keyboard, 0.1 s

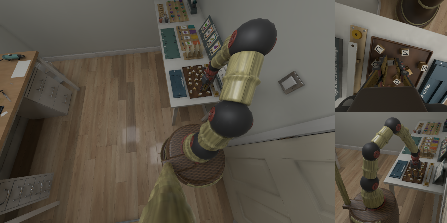R 307 836 544, 0 100 0, -91 0 -42, 24. Base. Camera 869, 0 93 37, 100 0 0

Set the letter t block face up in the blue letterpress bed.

> x9
